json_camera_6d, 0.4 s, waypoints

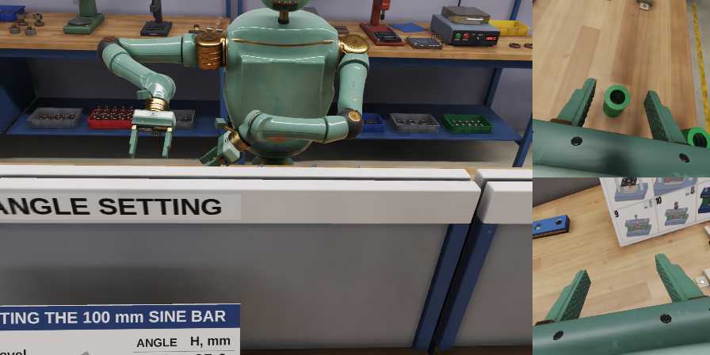R -322 -68 1289, -7 92 -38, -100 -7 2, 80. L -185 -35 1391, -80 53 28, -5 -52 85, 60. Base. Camera 806, 4 -85 -53
{"right": {"position": [-0.322, -0.068, 1.289], "rotation": [0.010, -0.377, -0.926, -0.998, -0.067, 0.016], "gripper": 0.080}, "left": {"position": [-0.185, -0.035, 1.391], "rotation": [-0.601, -0.665, -0.443, -0.047, -0.525, 0.850], "gripper": 0.060}, "base": [0.000, 0.000, 0.000]}

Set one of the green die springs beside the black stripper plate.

{"right": {"position": [-0.322, -0.068, 1.289], "rotation": [0.006, -0.376, -0.926, -0.998, -0.064, 0.020], "gripper": 0.080}, "left": {"position": [-0.198, 0.000, 1.411], "rotation": [-0.608, -0.659, -0.443, -0.047, -0.527, 0.849], "gripper": 0.060}, "base": [0.000, 0.000, 0.000]}
